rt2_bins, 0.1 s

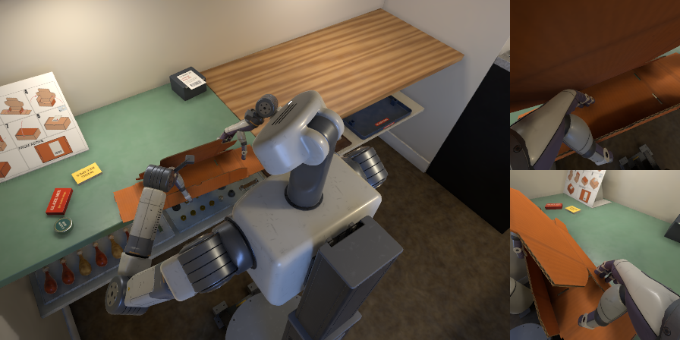R 518 -111 900, -37 39 -84, 85 51 -14, 87, tips 15 -2 124, 22 100 124, 4 101 125, -13 96 122, -27 96 106. L 483 106 881, -17 -33 -93, -98 10 15, 96, tips 15 9 123, 21 -104 125, 4 -106 125, -12 -110 121, -28 -103 103. Base. Camera -243 343 1873, 51 -38 -77, -57 -82 3

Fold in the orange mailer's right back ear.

0 129 124 128 130 126 115 67 128 128 128 128 127 128 128 127 128 128 128 128 128 128 128 128 128 128 128 128 128 0 128 128 128 128 127 128 128 128 128 128 128 128 128 128 128 128 128 128
